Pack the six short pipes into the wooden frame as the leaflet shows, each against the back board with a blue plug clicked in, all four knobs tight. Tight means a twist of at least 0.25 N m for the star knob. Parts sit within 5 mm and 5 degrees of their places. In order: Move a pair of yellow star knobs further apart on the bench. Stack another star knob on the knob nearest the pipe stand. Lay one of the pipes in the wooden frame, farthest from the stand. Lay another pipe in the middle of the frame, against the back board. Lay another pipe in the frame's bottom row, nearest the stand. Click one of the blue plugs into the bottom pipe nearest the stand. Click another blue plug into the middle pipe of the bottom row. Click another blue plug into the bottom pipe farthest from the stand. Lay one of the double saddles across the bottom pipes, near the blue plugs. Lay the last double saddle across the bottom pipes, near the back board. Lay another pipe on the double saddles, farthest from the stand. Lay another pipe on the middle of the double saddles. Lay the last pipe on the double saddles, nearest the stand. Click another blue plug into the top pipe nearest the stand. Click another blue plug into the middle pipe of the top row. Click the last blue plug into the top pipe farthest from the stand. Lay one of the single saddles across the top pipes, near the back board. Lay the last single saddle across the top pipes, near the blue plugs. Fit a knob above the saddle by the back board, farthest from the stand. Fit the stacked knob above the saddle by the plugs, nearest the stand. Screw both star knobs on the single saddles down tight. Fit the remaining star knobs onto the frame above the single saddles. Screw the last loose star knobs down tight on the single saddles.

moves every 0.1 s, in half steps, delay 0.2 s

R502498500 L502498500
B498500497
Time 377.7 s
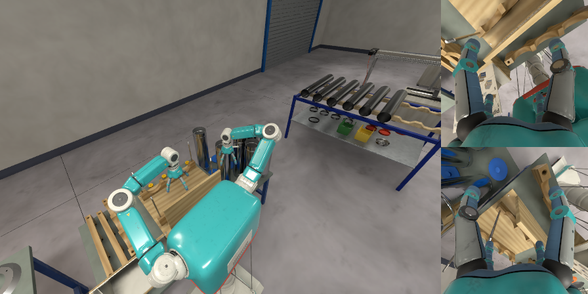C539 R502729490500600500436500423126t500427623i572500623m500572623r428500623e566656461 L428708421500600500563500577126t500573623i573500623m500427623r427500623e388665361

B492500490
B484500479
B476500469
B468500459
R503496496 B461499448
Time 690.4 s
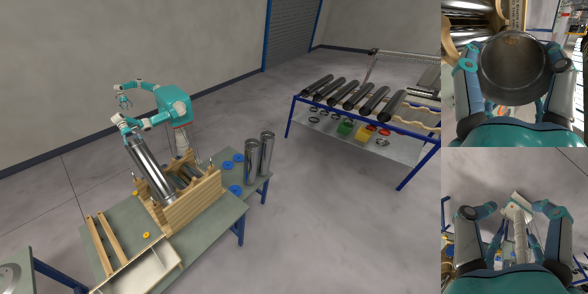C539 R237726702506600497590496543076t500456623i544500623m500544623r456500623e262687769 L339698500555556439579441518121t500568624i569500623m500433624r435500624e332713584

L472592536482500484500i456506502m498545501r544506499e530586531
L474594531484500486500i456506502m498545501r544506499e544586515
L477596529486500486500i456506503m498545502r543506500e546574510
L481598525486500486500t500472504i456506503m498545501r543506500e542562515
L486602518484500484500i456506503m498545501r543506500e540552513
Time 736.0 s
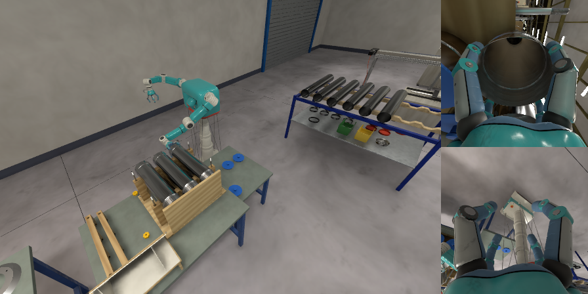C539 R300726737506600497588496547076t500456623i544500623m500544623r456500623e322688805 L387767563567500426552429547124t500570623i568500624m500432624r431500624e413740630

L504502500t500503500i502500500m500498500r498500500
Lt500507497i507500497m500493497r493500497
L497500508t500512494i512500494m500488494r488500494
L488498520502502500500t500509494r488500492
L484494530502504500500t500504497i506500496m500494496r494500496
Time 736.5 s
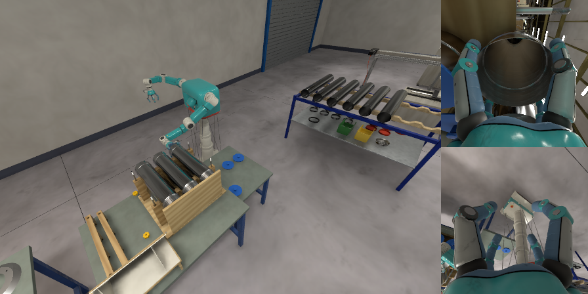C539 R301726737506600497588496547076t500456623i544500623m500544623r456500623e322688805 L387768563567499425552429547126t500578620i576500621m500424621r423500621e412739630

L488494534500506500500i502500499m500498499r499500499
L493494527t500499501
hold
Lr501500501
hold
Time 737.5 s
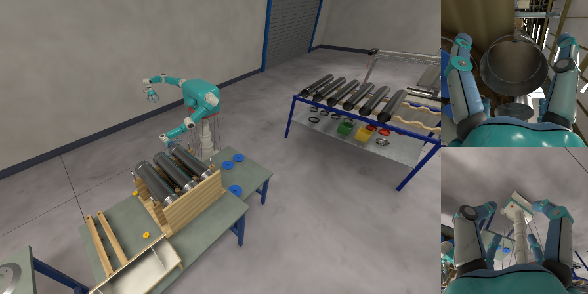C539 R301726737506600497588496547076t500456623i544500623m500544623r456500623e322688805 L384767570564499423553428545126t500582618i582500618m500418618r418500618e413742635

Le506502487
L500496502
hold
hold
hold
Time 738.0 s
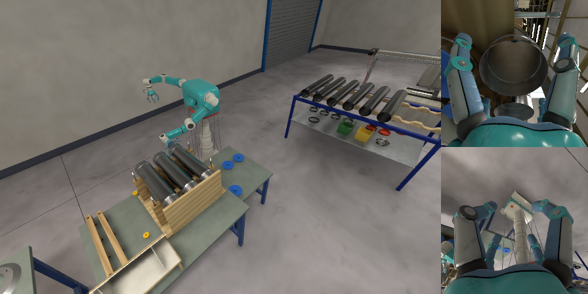C539 R301726737506600497588496547076t500456623i544500623m500544623r456500623e322688805 L384767570564499423553428545126t500582618i582500618m500418618r418500618e414742633

B504500500
B515500500
B527500500
B538500498
B547499497
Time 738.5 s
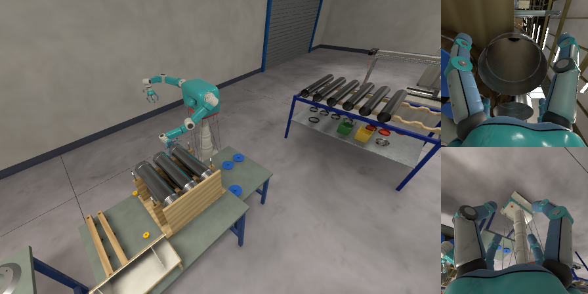C539 R296725733505600497588497548076t500456623i544500623m500544623r456500623e316688801 L380766566565499424553429546126t500582618i582500618m500418618r418500618e409742628

B555499497
B560499497
B561499497
B560499497
B556499498
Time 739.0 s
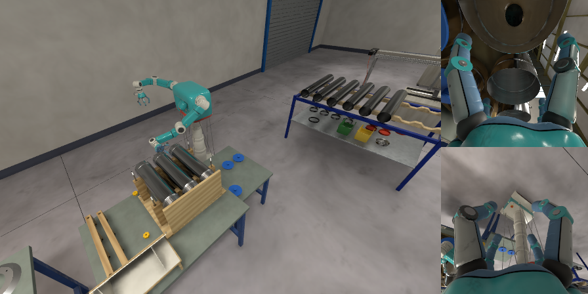C539 R274726716506600497588496548076t500456623i544500623m500544623r456500623e292688783 L358767549565499424553428546126t500582618i582500618m500418618r418500618e385742610

B549499500
L504496503 B539499501
B527499502
B515498503
hold
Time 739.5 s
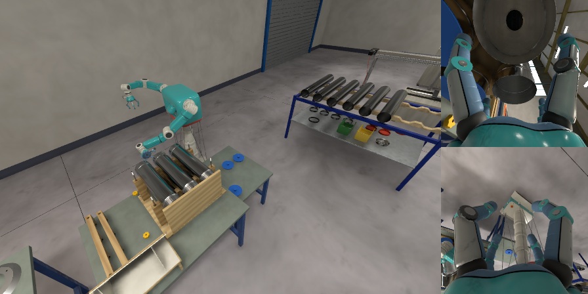C539 R251726701506600498588496547076t500456623i544500623m500544623r456500623e274688770 L334767533564499423553428545126t500582618i582500618m500418618r418500618e365742597

hold
hold
hold
hold
hold
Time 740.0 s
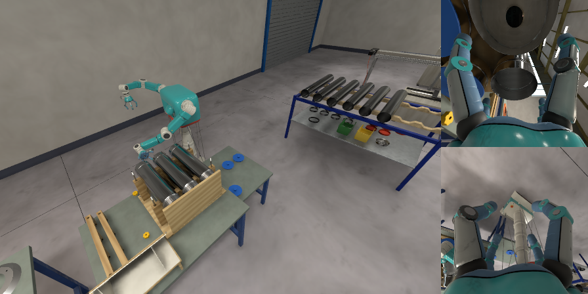C539 R251726700506600497588496547076t500456623i544500623m500544623r456500623e272688768 L334767533564499423553428545126t500582618i582500618m500418618r418500618e364742596

hold
hold
hold
L509488509500506502500t500494503i493500504m500507504r507500504 B500500500
L517478520500512504500t500487505i486500505m500514505r514500505
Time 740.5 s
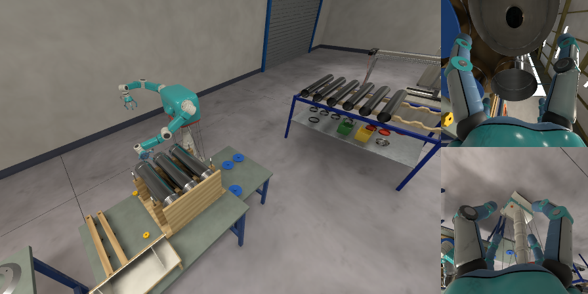C539 R251726700506600497588496547076t500456623i544500623m500544623r456500623e272688768 L334767533564499424553428545126t500582618i582500618m500418618r418500618e364742596

L522476528499514504500
L519460524499514506500i489500502m500511502r511500502
L515432520499518512500t500497501i488500501m500512501r512500501
L516410518498522516500t500497500i487500500m500513500r513500500
L524400513498524520500t500496500i488500500m500512500r512500500
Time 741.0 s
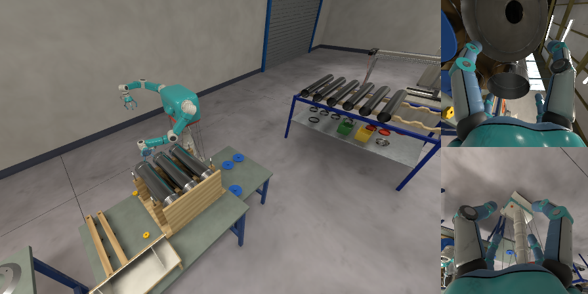C539 R251726700506600497588496547076t500456623i544500623m500544623r456500623e272688768 L338757538553504415564432537120t500569623i565500623m500435623r435500623e379758603

L535400506499524522500t500490500i488500500m500511500r512500500
L552410496499522522500t500490500i488500500m500512500r512500500
L571428485497520523500t500490500i495500500m500505500r505500500
L590450479497518523500t500491500i495500500m500505500r505500500
L600470476498516520500t500491500i496500500m500504500r503500500
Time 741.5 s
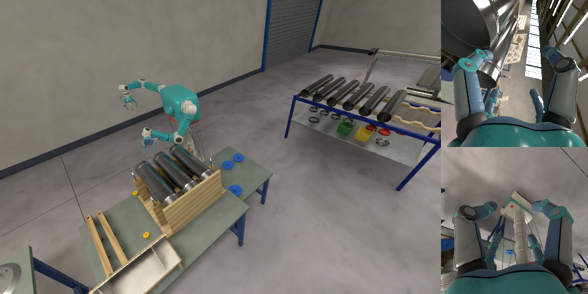C539 R251726700506600497588496547076t500456623i544500623m500544623r456500623e272688768 L347735539533513406581446521093t500558623i549500623m500451623r452500623e391765606

L602486475500514516500t500490500
L601496473501510512500t500497500i491500499m500509499r509500499
L601500469501508510500t500502500i499500500m500501500r501500500e586518493
L598502464501508508500t500499500i498500500m500502500r503500500
L596502460501508506500t500497500i503500501m500497501r497500501
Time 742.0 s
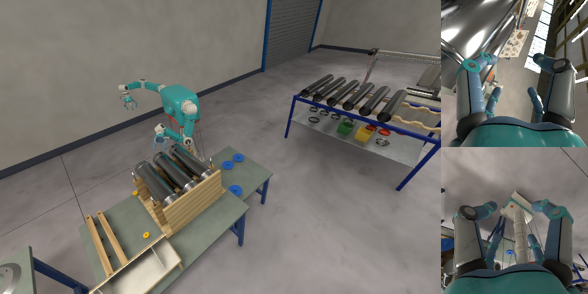C539 R251726700506600497588496547076t500456623i544500623m500544623r456500623e272688768 L373731531517518403591460509075t500547623i542500623m500458623r458500623e413772605

L596502458500508504500i502500500m500498500r498500500
L594502458502508502500
L586500461502506502500
L563498474502504500500
L542496485502504500500e598470462
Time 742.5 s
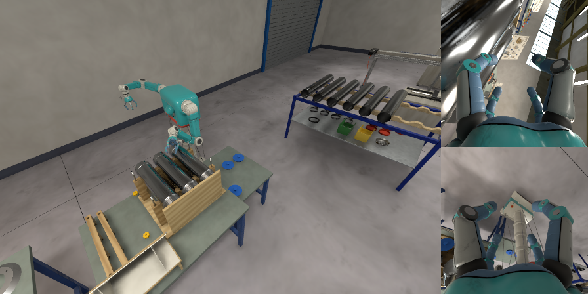C539 R251726700506600497588496547076t500456623i544500623m500544623r456500623e272688768 L399732519509520402593464501075t500545623i544500623m500456623r456500623e437772603

L533496488502504500500e652430423
L533498488502504500500e660396412
L535498490502504500500e626400440
L551496486504504500500e599418488
L576494476506506499500e591434533
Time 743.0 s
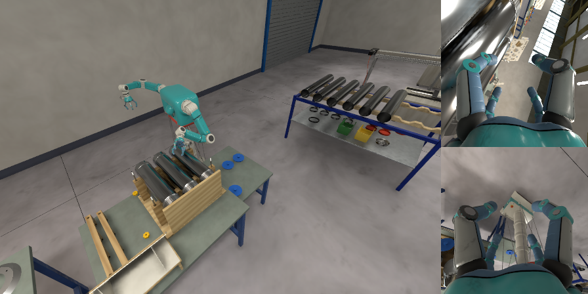C539 R251726700506600497588496547076t500456623i544500623m500544623r456500623e272688768 L411732515506521403593463497075t500545623i544500623m500456623r456500623e471753587

L596494476508508499500e588440562
L602498481510508501500e580440573
L601500489512508501500
L602502495514506500500
L603506503518504502500e552430574
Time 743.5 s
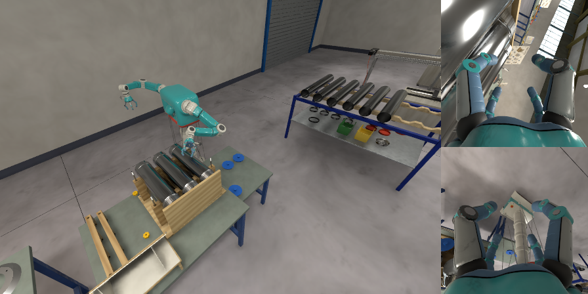C539 R251726700506600497588496547076t500456623i544500623m500544623r456500623e272688768 L438732509499530405593464488075t500545623i544500623m500456623r456500623e493734603

L602510511522504501500e535450574
L599514520524504501500e517472568
L597520522529502503500e509482559
L597526518531498504500e505486540
L594534512533498506500e500498520
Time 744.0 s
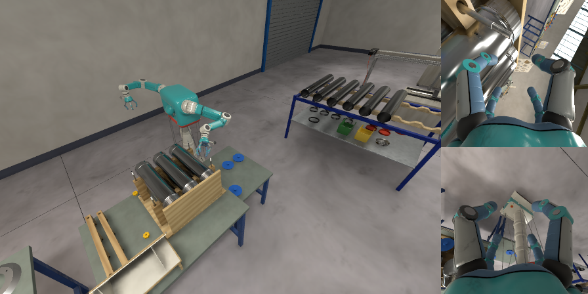C539 R251726700506600497588496547076t500456623i544500623m500544623r456500623e272688768 L463736512495548412593469478075t500545623i544500623m500456623r456500623e502722622

L588540507535496506500e494516497
L579542502535496506500e489528479
L574546499535494506500e488530465
L568548498537494503500e486528455
L562548496537492503500e492510451
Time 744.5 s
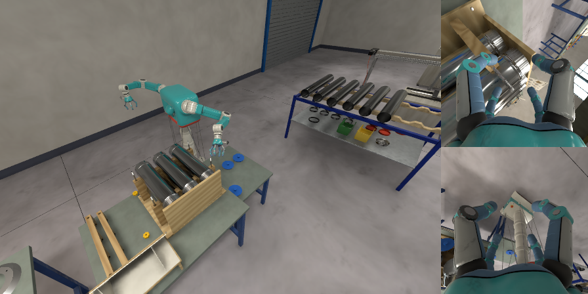C539 R251726700506600497588496547076t500456623i544500623m500544623r456500623e272688768 L487747516494573432595483473075t500545623i544500623m500456623r456500623e500726620

L558548495535490504500e502488451
L554548495534490502500e504478451
L552546496534490502500
L548546498534488500500
L545546503534486500500
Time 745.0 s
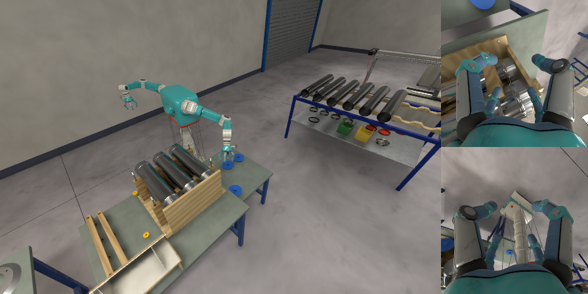C539 R251726700506600497588496547076t500456623i544500623m500544623r456500623e272688768 L504761516495591460597495477075t500545623i544500623m500456623r456500623e500724606

L543544505532486498500
L539542507532486498500
L535536510530486498500
L530528510526488497500
L519518510518492498500
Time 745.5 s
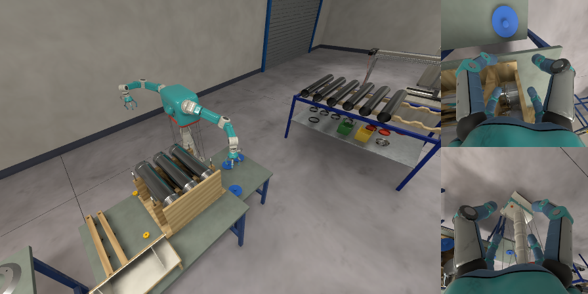C539 R251726700506600497588496547076t500456623i544500623m500544623r456500623e272688768 L517775518498600492600501491075t500545623i544500623m500456623r456500623e497719591

hold
hold
hold
R500500500 L500500500
R500506500e500514498 L500506500e500510502
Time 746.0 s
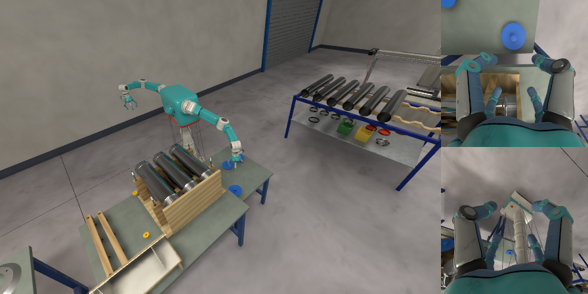C539 R251726700506600497588496547076t500456623i544500623m500544623r456500623e272688768 L519777520499600500600501494075t500545623i544500623m500456623r456500623e495718587

R500516500e498528498 L500516500e500520500
R500524500e498536498 L500524500e500528500
R500530500e498542498 L500530500e500534500
R502540500e498548500 L502538500e500540500
R500546500e498552500 L500546500e498546500
